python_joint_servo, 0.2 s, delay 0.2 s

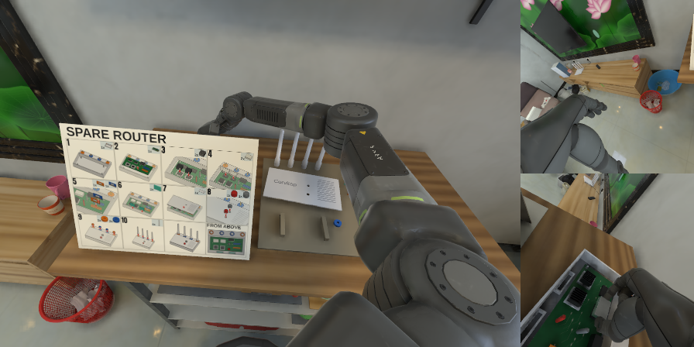R joints 91 47 -95 66 97 -44 -10, 652 -313 48, -1 0 -100, 90 44 0, 17, tips 15 24 124, 16 68 125, 6 45 62, -10 42 56, -21 41 51. L joints 85 104 -33 127 99 -94 37, 298 419 326, 0 0 -100, -98 -17 0, 96, tips 15 12 123, 21 -106 124, 4 -106 125, -13 -107 122, -28 -104 102. Torso joints 223. Base. Head -39 40. Camera 112 -53 533, 52 -49 -70, -63 -77 7
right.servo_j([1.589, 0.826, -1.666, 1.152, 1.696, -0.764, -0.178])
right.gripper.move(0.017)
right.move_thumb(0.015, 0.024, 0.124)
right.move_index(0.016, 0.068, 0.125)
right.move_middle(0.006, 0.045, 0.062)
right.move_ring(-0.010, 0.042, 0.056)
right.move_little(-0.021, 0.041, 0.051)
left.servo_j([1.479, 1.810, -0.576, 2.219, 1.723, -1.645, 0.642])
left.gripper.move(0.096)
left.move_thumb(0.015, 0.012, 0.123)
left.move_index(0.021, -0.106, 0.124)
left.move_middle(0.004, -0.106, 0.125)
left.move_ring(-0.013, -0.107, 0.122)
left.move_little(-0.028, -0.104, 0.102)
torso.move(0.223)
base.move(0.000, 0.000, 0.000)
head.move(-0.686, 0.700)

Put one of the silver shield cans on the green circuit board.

right.servo_j([1.579, 0.828, -1.667, 1.151, 1.690, -0.749, -0.180])
right.gripper.move(0.002)
right.move_thumb(0.016, 0.038, 0.121)
right.move_index(0.018, 0.054, 0.121)
right.move_ring(-0.010, 0.043, 0.056)
